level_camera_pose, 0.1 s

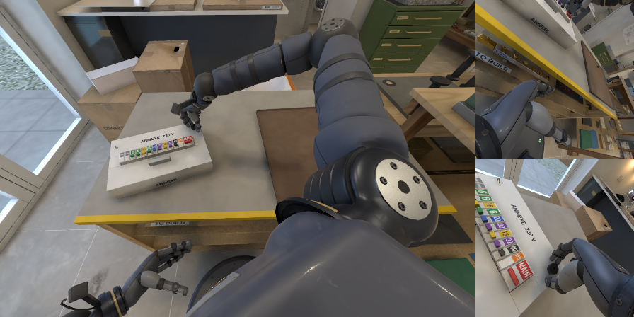R -172 465 512, 1 100 0, -75 1 66, 33, tips 15 23 124, 24 70 125, 6 71 125, -10 40 66, -21 39 59. L -134 521 56, 98 18 9, 16 -42 -89, 96, tips 15 12 123, 21 -106 124, 4 -106 125, -13 -107 122, -28 -104 102. Base. Head -43 53. Camera 545, 0 79 61, 100 0 0
R457616378501600500425501566033t500500500i500500500m500500500r500500500l500500500 L467630264598518509516458411096t500500500i500500500m500500500r500500500l500500500 B500500500 E500500

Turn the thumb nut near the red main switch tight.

R457616378501600500409501542033m500499500
